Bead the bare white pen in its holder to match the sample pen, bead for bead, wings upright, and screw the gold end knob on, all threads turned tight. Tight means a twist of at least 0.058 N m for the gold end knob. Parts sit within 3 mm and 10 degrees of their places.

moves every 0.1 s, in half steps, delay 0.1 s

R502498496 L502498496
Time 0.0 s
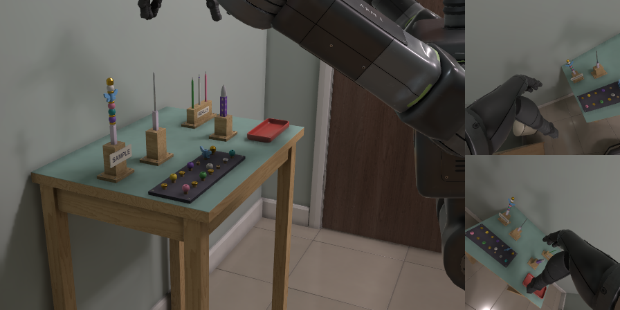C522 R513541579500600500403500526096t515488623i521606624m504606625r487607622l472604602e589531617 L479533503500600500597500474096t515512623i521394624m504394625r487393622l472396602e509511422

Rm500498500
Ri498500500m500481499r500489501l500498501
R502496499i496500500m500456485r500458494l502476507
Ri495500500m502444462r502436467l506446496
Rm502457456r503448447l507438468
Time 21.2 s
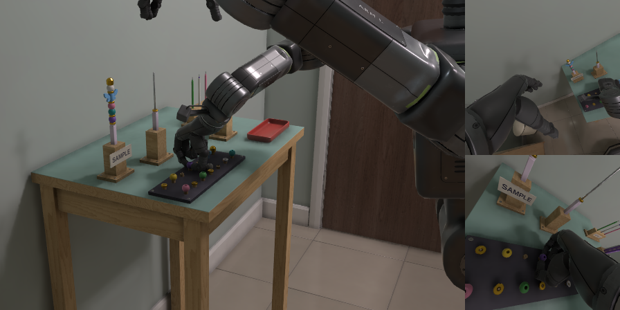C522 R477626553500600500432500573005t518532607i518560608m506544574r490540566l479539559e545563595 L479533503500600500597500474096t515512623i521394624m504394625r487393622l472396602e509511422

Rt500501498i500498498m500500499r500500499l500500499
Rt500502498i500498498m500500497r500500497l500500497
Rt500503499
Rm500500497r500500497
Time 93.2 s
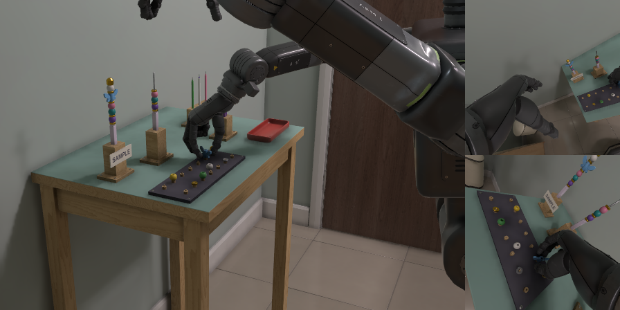C522 R485622570500600500403500477017t515531625i524563625m506564625r490540566l478539560e576564616 L479533503500600500597500474096t515512623i521394624m504394625r487393622l472396602e509511422

Rt500505500i500495500m500495500
Rt500505500i500495500m500495500
Rt500505500i500494500m500495500
Rt500501500i500494500m500495500
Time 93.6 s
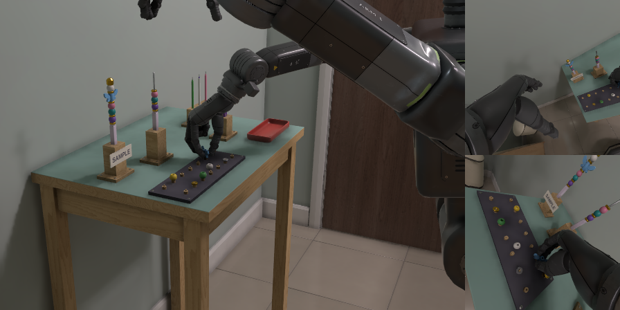C522 R485622570500600500403500477006t515536625i524557626m506558625r490540566l478539560e576564616 L479533503500600500597500474096t515512623i521394624m504394625r487393622l472396602e509511422

Rt500502499i500497500m500499500
Rt500507498i499499499m500498499r500501498l501500499
Rr500500497l501500498
Rt500508498i499498499m500497499l501500497
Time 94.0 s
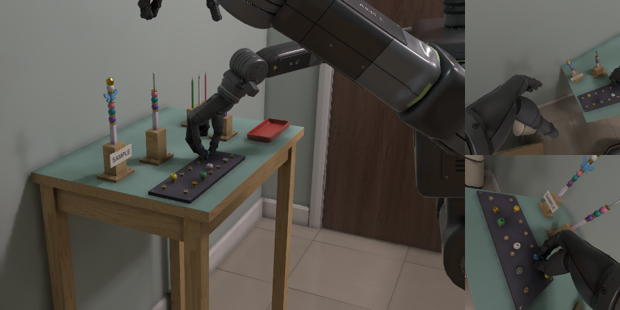C522 R485621570500600500403500477004t515537625i524555626m507557626r490540565l479539559e576564616 L479533503500600500597500474096t515512623i521394624m504394625r487393622l472396602e509511422

Rr500500497
hold
Rm499496498l500501498
hold
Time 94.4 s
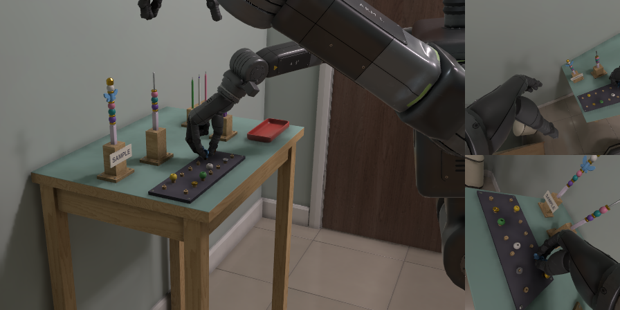C522 R485621570500600500403500477004t515537625i524555626m507557626r490540562l479539557e576564616 L479533503500600500597500474096t515512623i521394624m504394625r487393622l472396602e509511422

hold
R500494497
R500488497
R500480497
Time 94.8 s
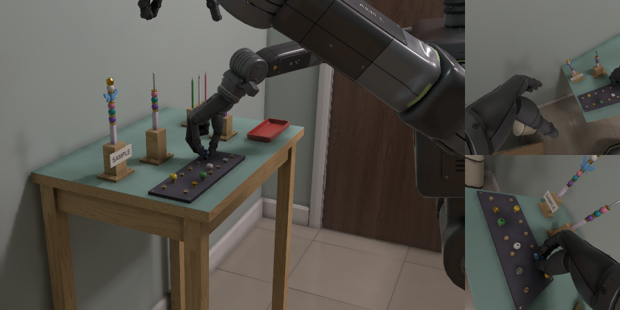C522 R485621570500600500403500477004t515537625i524555626m506557626r490540562l479540555e576564616 L479533503500600500597500474096t515512623i521394624m504394625r487393622l472396602e509511422

R502472499
R500458497e500478503
R499444498
R493428497500512500500
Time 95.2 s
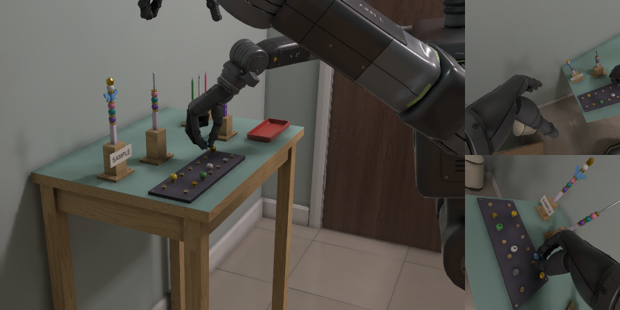C522 R485615570500600500403500477004t515537625i524555626m506557626r490540562l479540555e576562616 L479533503500600500597500474096t515512623i521394624m504394625r487393622l472396602e509511422

R487416495500524500500
R480404492500530500500
R475400493500532500500
R472396495500536500500
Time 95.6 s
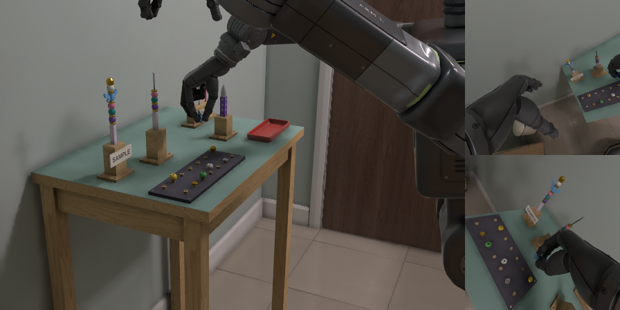C522 R481597570500600500400500494004t515537625i524555626m506557626r490540562l479540555e572555615 L479533503500600500597500474096t515512623i521394624m504394625r487393622l472396602e509511422

R472394495502536499500
R469396495502536499500
R465398496501536502500
R451412501501534502500e447446454
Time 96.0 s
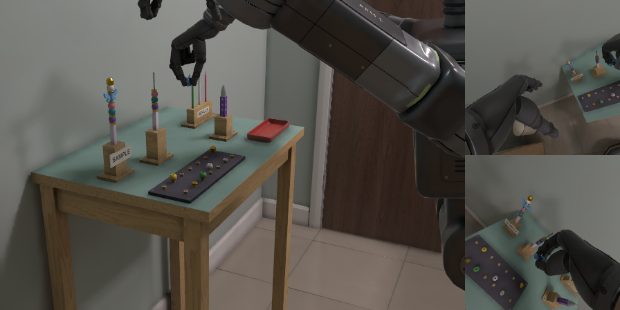C522 R475575569500600500402500521004t515537625i524555626m506557626r490540562l479540555e563546610 L479533503500600500597500474096t515512623i521394624m504394625r487393622l472396602e509511422

R437430508502532499500
R433458513502526499500
R436484514501518502500
R449504515
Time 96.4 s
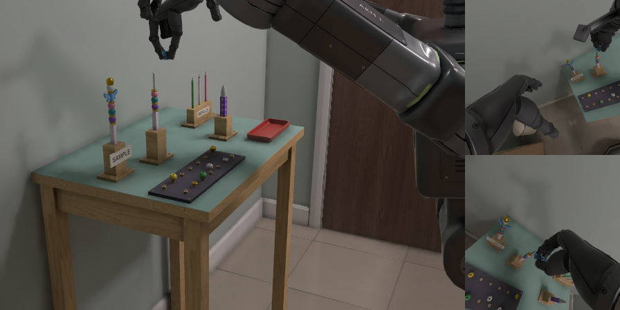C522 R462563571501600500409501541004t515537625i524555626m506557626r490540562l479540555e552536600 L479533503500600500597500474096t515512623i521394624m504394625r487393622l472396602e509511422

R465512510501502502500
R484512504
R496506501
hold
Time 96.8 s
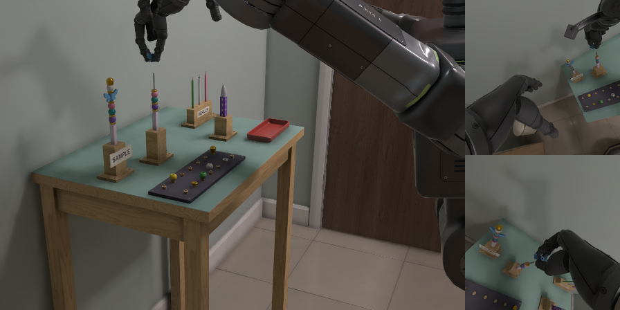C522 R455566573500600500410500543004t515537625i524555626m506557626r490540562l479540555e547537595 L479533503500600500597500474096t515512623i521394624m504394625r487393622l472396602e509511422

hold
hold
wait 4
R502500499500496500500
R502504499500488500500t499506499i499497499r499501499
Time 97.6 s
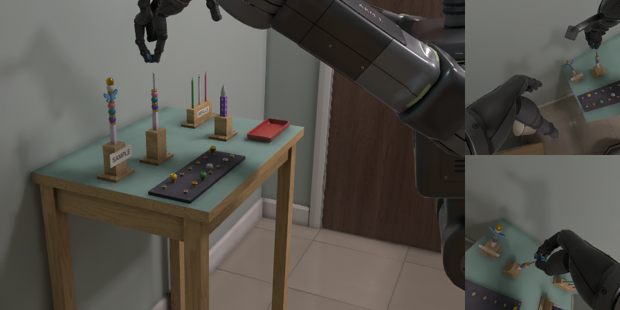C522 R455566573500600500409500542004t515537625i524555626m506557626r490540562l479540555e547537595 L479533503500600500597500474096t515512623i521394624m504394625r487393622l472396602e509511422

R503506498500482500500
R504506499500480500500
R504508499500484500500
R502508499
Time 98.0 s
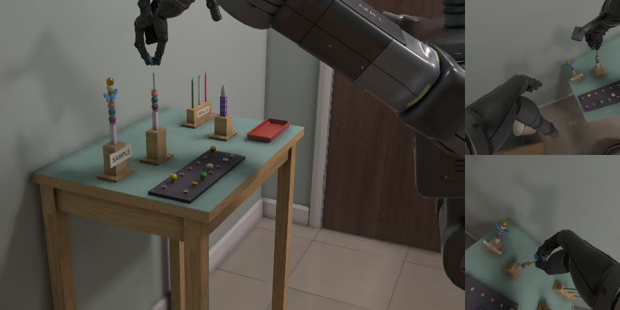C522 R455567573500600500405500531004t515537625i524555626m506557626r490541561l479540555e549539597 L479533503500600500597500474096t515512623i521394624m504394625r487393622l472396602e509511422

R502508499
R502506499
R503506498
R503506498
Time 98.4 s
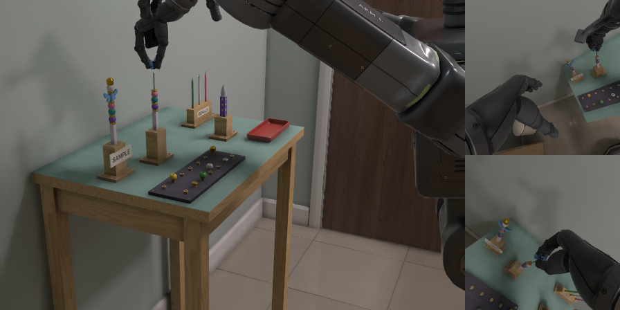C522 R455570573500600500404500529004t515537625i524555626m506557626r490541561l479540555e549540598 L479533503500600500597500474096t515512623i521394624m504394625r487393622l472396602e509511422

R502506499
R502506499
R502504499
R502502499
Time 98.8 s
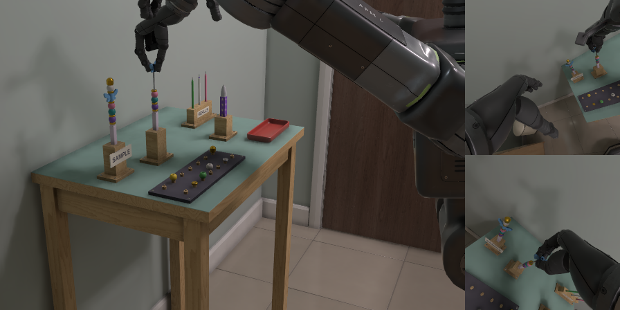C522 R455571573500600500404500529004t515537625i524555626m506557626r490541561l479540555e549541598 L479533503500600500597500474096t515512623i521394624m504394625r487393622l472396602e509511422

R502500499
R502502499
R502502499
R502502499
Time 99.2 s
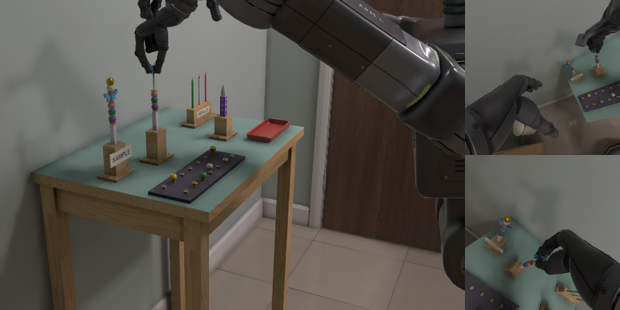C522 R455572573500600500404500529004t515537626i524555626m506557626r490541561l479540555e549541598 L479533503500600500597500474096t515512623i521394624m504394625r487393622l472396602e509511422

hold
hold
hold
R503508498
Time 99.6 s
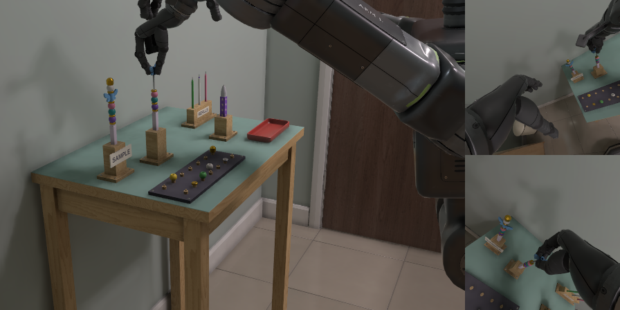C522 R455573573500600500404500529004t515537626i524555626m506557626r490541561l479540555e549542598 L479533503500600500597500474096t515512623i521394624m504394625r487393622l472396602e509511422

R503520498
R502532499
R502536499
R502530499
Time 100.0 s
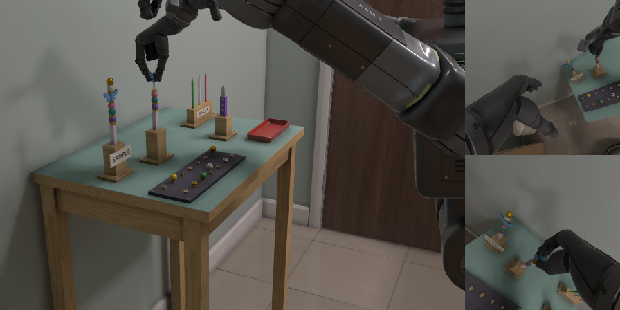C522 R455578573500600500404500529004t515537626i524555626m506557626r490541561l479540555e550543599 L479533503500600500597500474096t515512623i521394624m504394625r487393622l472396602e509511422

R502516499
hold
R503500498
hold
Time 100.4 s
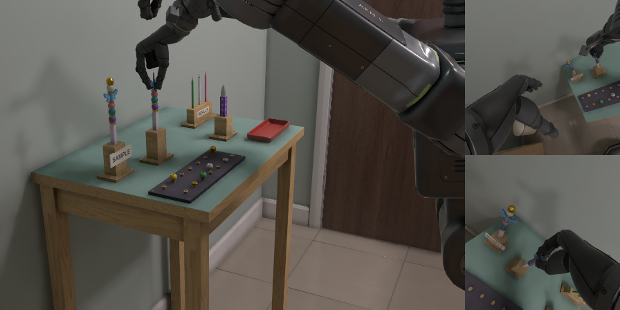C522 R455581573500600500404500529004t515537626i524555626m506557626r490541561l479540555e550546600 L479533503500600500597500474096t515512623i521394624m504394625r487393622l472396602e509511422

hold
Rt500505498i500498499m500498499
Rt500502500i500499500m500499500
Rt500499500i500501500m500501500
Rt500499500i500502500m500501500
